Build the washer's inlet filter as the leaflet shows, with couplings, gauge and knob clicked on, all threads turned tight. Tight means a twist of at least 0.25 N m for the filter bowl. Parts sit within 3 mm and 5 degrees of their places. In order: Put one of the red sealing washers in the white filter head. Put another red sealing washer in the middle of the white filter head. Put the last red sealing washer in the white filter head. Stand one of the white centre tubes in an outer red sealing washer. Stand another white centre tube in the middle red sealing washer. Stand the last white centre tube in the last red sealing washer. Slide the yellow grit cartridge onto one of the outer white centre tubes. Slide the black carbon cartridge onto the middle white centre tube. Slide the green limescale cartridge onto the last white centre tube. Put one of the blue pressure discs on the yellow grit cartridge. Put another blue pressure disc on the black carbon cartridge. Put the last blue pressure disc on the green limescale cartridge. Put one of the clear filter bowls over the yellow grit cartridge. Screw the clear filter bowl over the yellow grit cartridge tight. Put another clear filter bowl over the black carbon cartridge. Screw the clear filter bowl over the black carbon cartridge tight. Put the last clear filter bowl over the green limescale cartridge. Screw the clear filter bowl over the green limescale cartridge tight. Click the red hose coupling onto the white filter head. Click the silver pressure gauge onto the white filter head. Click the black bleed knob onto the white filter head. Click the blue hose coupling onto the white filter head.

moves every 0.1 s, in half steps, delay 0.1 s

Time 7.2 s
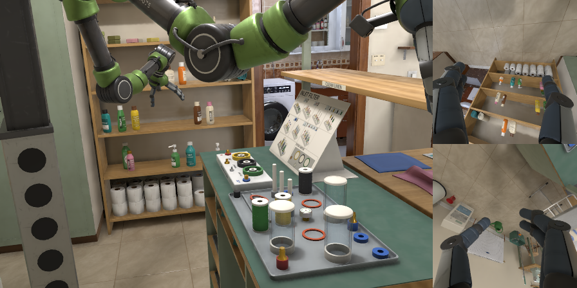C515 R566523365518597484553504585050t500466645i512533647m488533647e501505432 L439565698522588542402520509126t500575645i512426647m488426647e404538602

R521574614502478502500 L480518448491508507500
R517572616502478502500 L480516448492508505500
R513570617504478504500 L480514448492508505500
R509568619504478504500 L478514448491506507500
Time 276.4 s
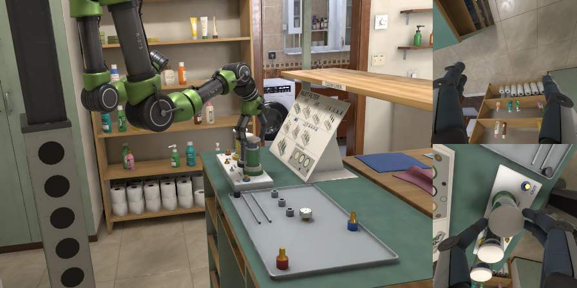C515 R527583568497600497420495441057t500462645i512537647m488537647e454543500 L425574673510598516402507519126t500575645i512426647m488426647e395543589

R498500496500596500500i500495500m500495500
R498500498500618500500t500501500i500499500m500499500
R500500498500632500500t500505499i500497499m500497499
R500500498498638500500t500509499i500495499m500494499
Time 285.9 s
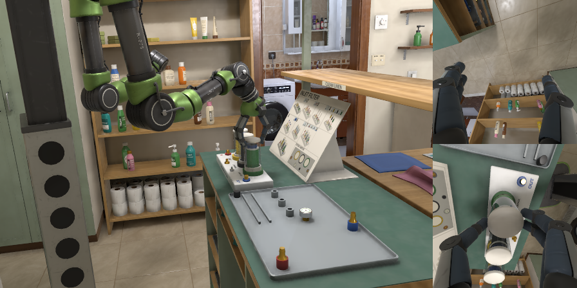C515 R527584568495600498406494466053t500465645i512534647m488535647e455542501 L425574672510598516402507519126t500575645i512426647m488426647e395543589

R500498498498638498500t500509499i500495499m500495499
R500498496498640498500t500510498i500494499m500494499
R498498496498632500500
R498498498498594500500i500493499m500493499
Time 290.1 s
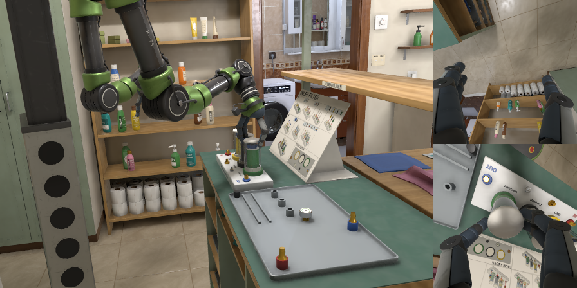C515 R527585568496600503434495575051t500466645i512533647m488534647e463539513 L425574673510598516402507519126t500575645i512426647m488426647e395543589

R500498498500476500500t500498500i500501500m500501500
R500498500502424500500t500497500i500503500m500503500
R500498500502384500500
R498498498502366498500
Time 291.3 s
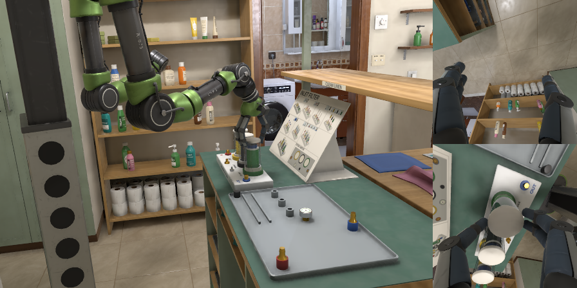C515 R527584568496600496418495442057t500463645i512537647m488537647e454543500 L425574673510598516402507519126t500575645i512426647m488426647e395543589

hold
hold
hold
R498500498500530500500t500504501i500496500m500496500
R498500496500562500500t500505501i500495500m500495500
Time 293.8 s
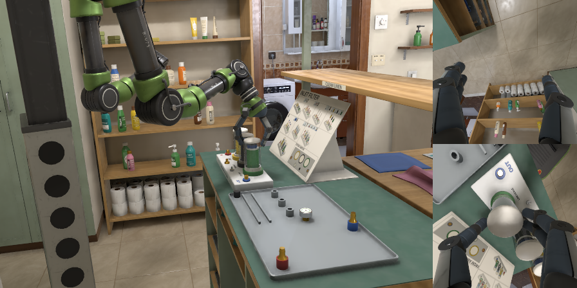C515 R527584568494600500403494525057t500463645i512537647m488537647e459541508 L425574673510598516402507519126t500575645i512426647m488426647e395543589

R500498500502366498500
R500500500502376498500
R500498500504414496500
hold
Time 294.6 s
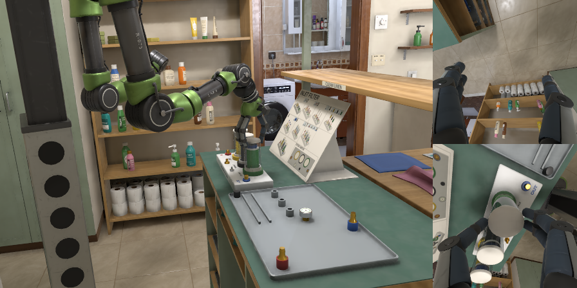C515 R527584568497600497420495441058t500462645i512537647m488537647e454543500 L425574673510598516402507519126t500575645i512426647m488426647e395543589

R498500498500530500500t500505500i500495500m500495500
R498500496500562500500
R498500496500596500500i500495500m500495500
R500500496500618500500t500501500i500499500m500499500
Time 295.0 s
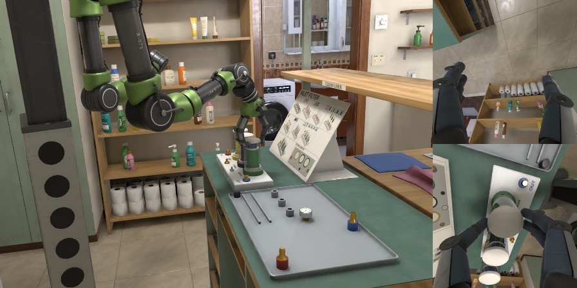C515 R527585568495600498409495459053t500465645i512534647m488535647e454543500 L425574672510598516402507519126t500575645i512426647m488426647e395543589

R500498498500632500500t500504499i500498499m500498499
R500498498498638500500t500508499i500495499m500495499
R500498498498640498500t500510499i500494499m500493499
R500498496498634498500m500494499
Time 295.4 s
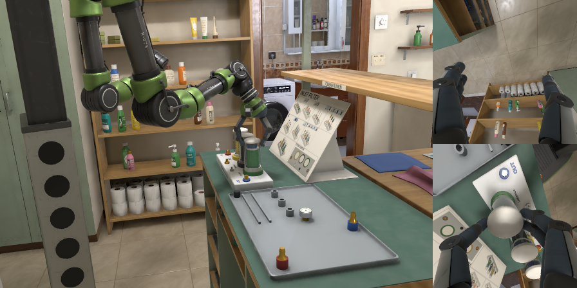C515 R527585568494600502406494532051t500465645i512534646m488534646e458541506 L425574673510598516402507519126t500575645i512426647m488426647e395543589

R500498496498594498500i500493499m500493499
R500498498498550500500t500509498
Ri500492499
hold
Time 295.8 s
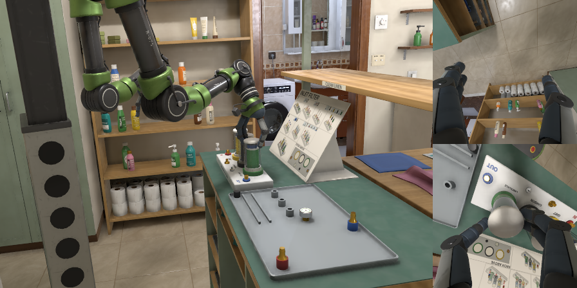C515 R527585568497600503434496575051t500466645i512534647m488534646e463539512 L425574673510598516402507519126t500575645i512426647m488426647e395543589

hold
hold
R498498498500512500500t500504499i500496499m500496499
R498498498500514500500t500499500i500499500m500499500
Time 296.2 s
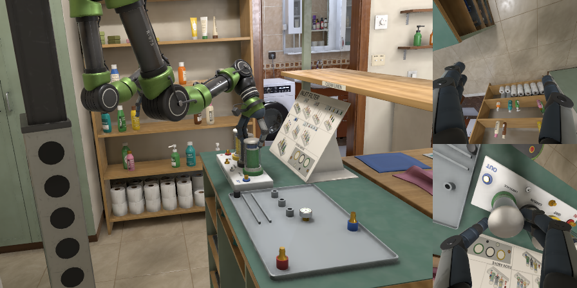C515 R527585568496600503434495575051t500466645i512534647m488534646e463539513 L425574672510598516402507519126t500575645i512426647m488426647e395543589

R500498500500476500500t500499500i500502500m500502500
R500498500502424500500t500498500i500503500m500503500
R500498500502384500500t500498500
R498498498502368498500
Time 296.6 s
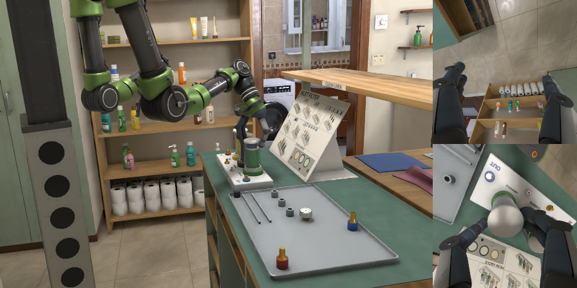C515 R527585568495600503420494560055t500464645i512536647m488536646e462539512 L426574673510598516402507519126t500575645i512426647m488426647e395543589

R498498498500362498500
R498498498502362498500t500499500
R500498500502366498500
R500500500502376498500
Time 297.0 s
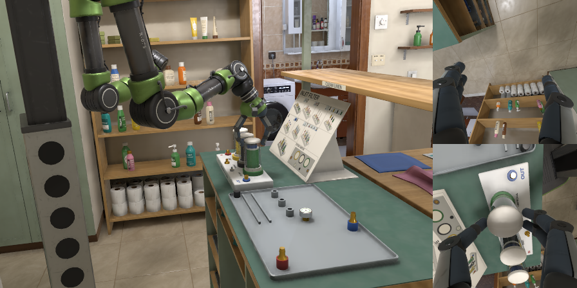C515 R527585568494600499400494495057t500463645i512537647m488537646e456542504 L425574672510598516402507519126t500575645i512426647m488426647e395543589

R500498500502414496500
hold
R500498498502484498500
hold
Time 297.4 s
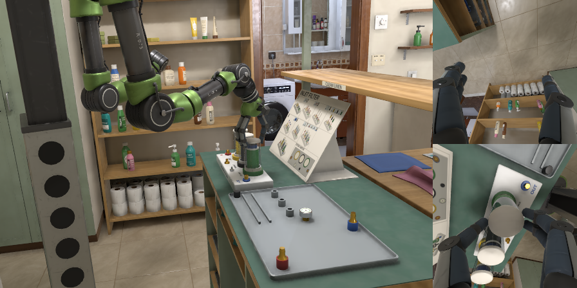C515 R527584568496600496418495442058t500462645i512537647m488537646e454543500 L425574673510598516402507519126t500575645i512426647m488426647e395543589

hold
hold
R498500498500530500500t500505500i500495500m500495500
R498500496500562500500
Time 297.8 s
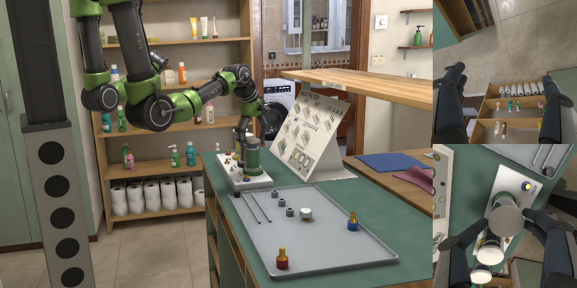C515 R527585568497600497419495441058t500462645i512537647m488537646e454543500 L425574673510598516402507519126t500575645i512426647m488426647e395543589

R498500496500596500500t500505500i500495500m500495500
R498500498500618500500t500501500i500499500m500499500
R500500498500632500500t500505500i500497500m500498500
R500500498500638500500t500509498i500495499m500495499
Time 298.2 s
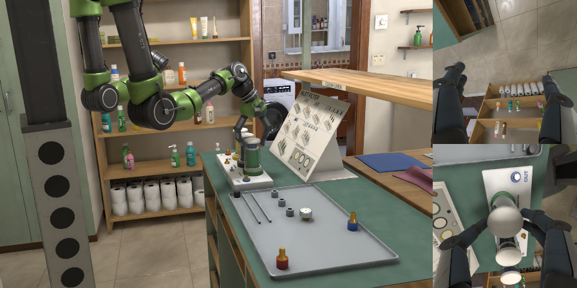C515 R527585568494600499400494493053t500464645i512534647m488534647e455542502 L425574672510598516402507519126t500575645i512426647m488426647e395543589

R500498498498640498500t500510498i500494499m500494499
R498498496498632500500t500510498i500493499m500493499
R498498498498594500500
R500498498498552500500
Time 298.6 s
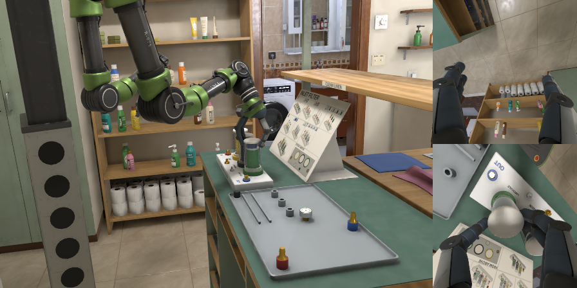C515 R527585568495600503419494559051t500466645i512534647m488534646e461540510 L425574672510598516402507519126t500575645i512426647m488426647e395543589

hold
hold
hold
hold
R500498498500512500500t500504500i500496500m500496500
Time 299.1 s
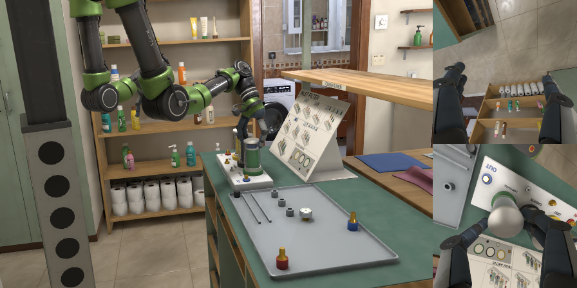C515 R527585568496600503435495576051t500466645i512534647m488534646e463539513 L425574673510598516402507519126t500575645i512426647m488426647e395543589

R498498498500514500500t500499500i500499500m500499500
R500498500500474500500t500498500i500501500m500501500
R500498500500422500500t500498500i500502500m500502500
R498500500500384500500i500502500
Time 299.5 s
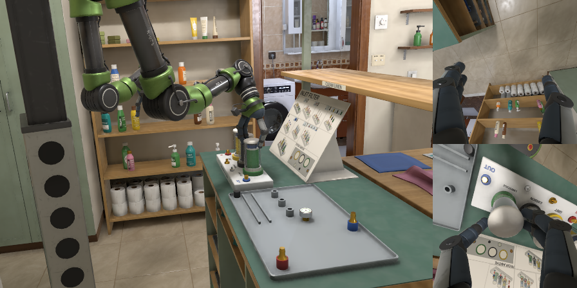C515 R527585568496600503436495576054t500464645i512535647m488535647e463539513 L425574673510598516402507519126t500575645i512426647m488426647e395543589

R498498498502368500500
R498498498502362498500
R498498498502362498500
R498500500502366498500
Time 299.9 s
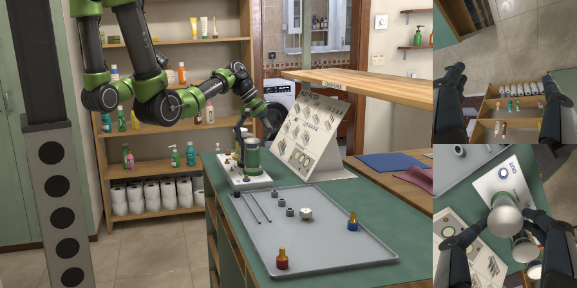C515 R527585568494600500403494525056t500463645i512537647m488536647e458541506 L425574673510598516402507519126t500575645i512426647m488426647e395543589

R500500500502376498500
R502498500504414496500
R502498500504454496500
R500498498502484498500t500499500
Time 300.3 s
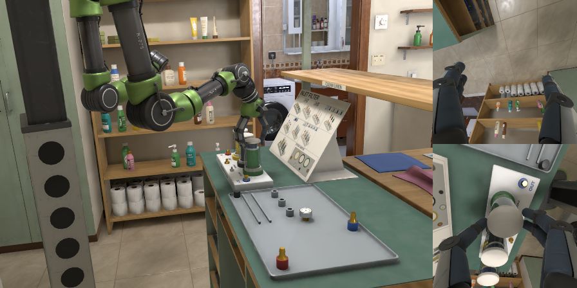C515 R527585568495600496413494451057t500463645i512537647m488536647e454543500 L425574672510598516402507519126t500575645i512426647m488426647e395543589

hold
hold
hold
hold
R498500498500530500500t500504500i500496500m500496500
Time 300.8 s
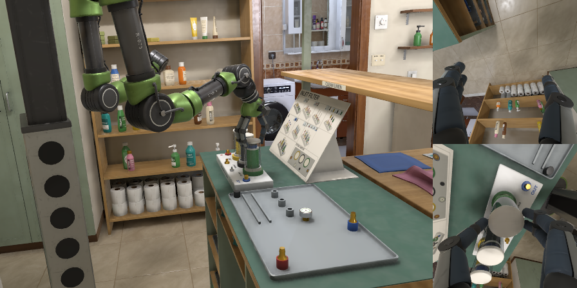C515 R527585568497600497420495441058t500462645i512537647m488537647e454543500 L425574673510598516402507519126t500575645i512426647m488426647e395543589

R498500496500562500500t500505500i500495500m500495500
R498498496500596500500t500505500i500495500m500495500
R500498498500618500500t500500501i500495500m500501500
R500498498500632500500t500503499i500498499m500498499
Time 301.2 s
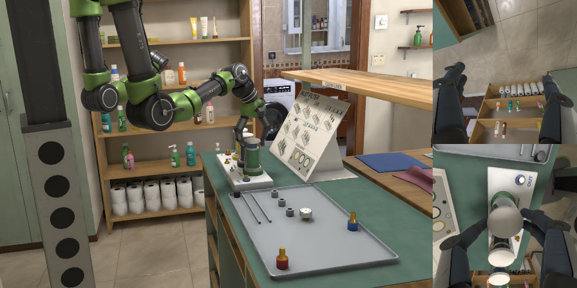C515 R527585568495600498404494474053t500464646i512534647m488534647e455542501 L425574672510598516402507519126t500575645i512426647m488426647e395543589

R500498498498638500500t500507499i500496499m500496499
R500498498498640498500t500511498i500494499m500492499
R500498496498632498500i500494499m500493499
R500498496498594498500i500493499
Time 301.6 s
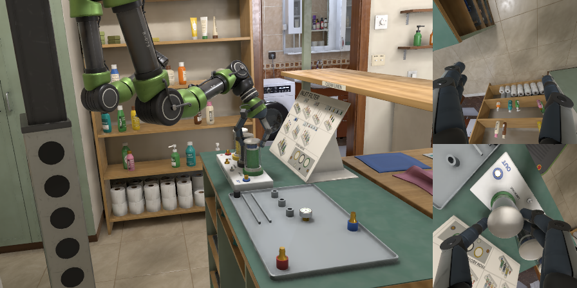C515 R527585568495600503414494551051t500466645i512533647m488534646e459541508 L425574673510598516402507519126t500575645i512426647m488426647e395543589

R500498498498552500500m500493499
hold
hold
hold
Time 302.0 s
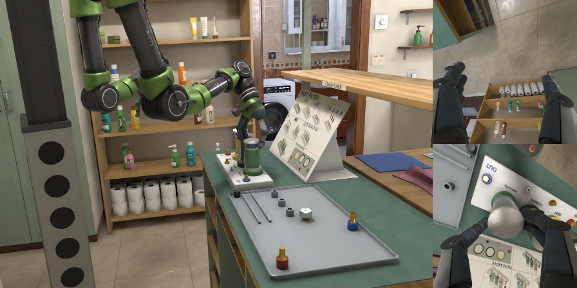C515 R527585568497600503435495575051t500466645i512534647m488534646e463539513 L425574673510598516402507519126t500575645i512426647m488426647e395543589

hold
R500498498500510500500t500504499i500496499m500496499
R500496498500514500500t500499500i500499500m500499500
R500498500500474500500t500498500i500502500m500501500
R500498500500424500500t500497500i500503500m500503500
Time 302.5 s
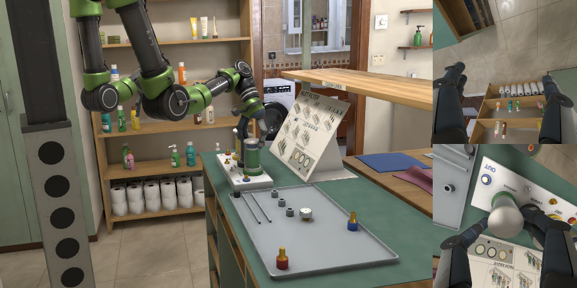C515 R527585568496600503437495577051t500466645i512534647m488534646e463539513 L425574673510598516402507519126t500575645i512426647m488426647e395543589

R498498500500384500500
R498498498502366500500
R498498498502362498500t500499500m500501500
R498498498502362498500
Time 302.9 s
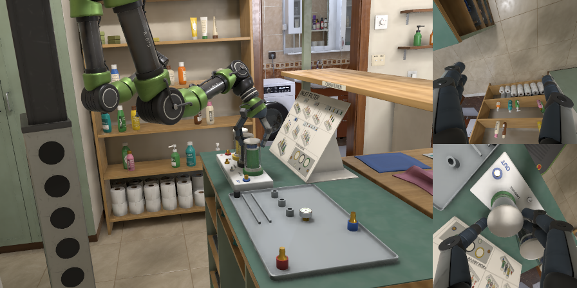C515 R527585568494600501406494535057t500463645i512537647m488537646e459541508 L425574673510598516402507519126t500575645i512426647m488426647e395543589

R500498500502366498500
R500498500502376498500
R502498500504414498500
R500498500504454498500
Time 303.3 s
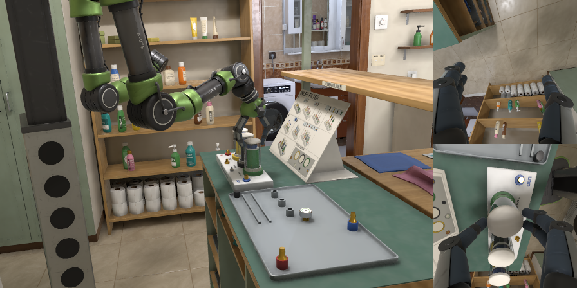C515 R527585568495600496409494458058t500462645i512537647m488537646e455542501 L425574672510598516402507519126t500575645i512426647m488426647e395543589

hold
hold
hold
hold
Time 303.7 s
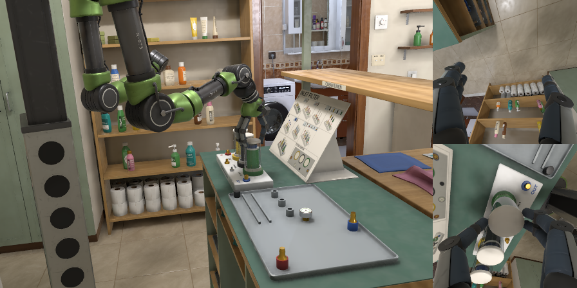C515 R527585569496600497420495441058t500462645i512537647m488537646e454543500 L425574673510598516402507519126t500575645i512426647m488426647e395543589

hold
R498500496500530500500t500504500i500496500m500496500
R498500496500562500500t500505500i500495500m500495500
R498500496498596500500t500505500i500495500
R500500498498618500500t500499500i500500499m500495500
